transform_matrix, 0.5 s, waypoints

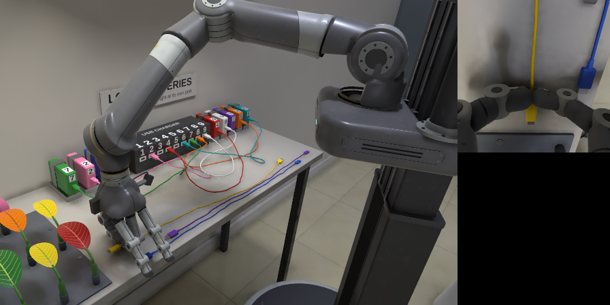R 561 267 16, -6 4 -100, -90 43 7, 0, tips 0 -13 158, 30 124 158, 0 7 160, -30 124 157. Base. Camera 223 848 608, 16 -88 -46, -97 -22 8
matrix: -0.434 -0.899 -0.060 0.561 -0.901 0.433 0.036 0.267 -0.007 0.070 -0.998 0.016; gripper: 0.000; thumb: 0.000 -0.013 0.158; index: 0.030 0.124 0.158; middle: 0.000 0.007 0.160; ring: -0.030 0.124 0.157
base: 0.000 0.000 0.000

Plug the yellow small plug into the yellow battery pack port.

matrix: -0.434 -0.899 -0.062 0.561 -0.901 0.433 0.036 0.267 -0.006 0.071 -0.997 0.080; thumb: 0.000 -0.008 0.155; index: 0.030 0.120 0.162; middle: 0.000 -0.003 0.155; ring: -0.030 0.115 0.164
